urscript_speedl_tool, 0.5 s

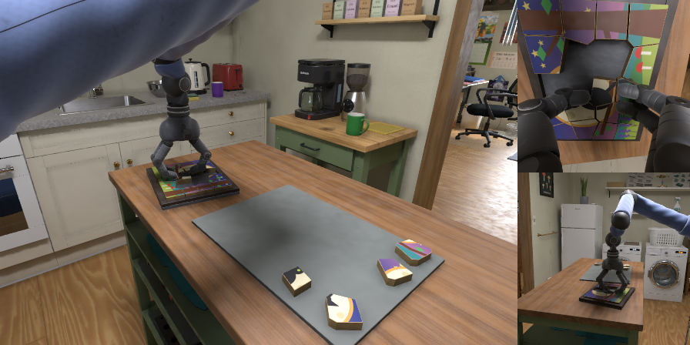R -223 372 855, -2 100 0, -90 -2 -43, 40, tips 0 -33 158, 15 30 160, -15 30 160. Base. Camera 403, 0 39 92, 100 0 0

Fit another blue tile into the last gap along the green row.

speedl(in_tool([0.086, -0.053, -0.053, 0.00, -0.01, 0.25]), a=5)
rq_move(169)
set_thumb([0.000, -0.011, 0.006])
set_index([0.000, 0.013, 0.006])
set_middle([0.000, 0.011, 0.007])
set_base([0.000, 0.000, 0.000])
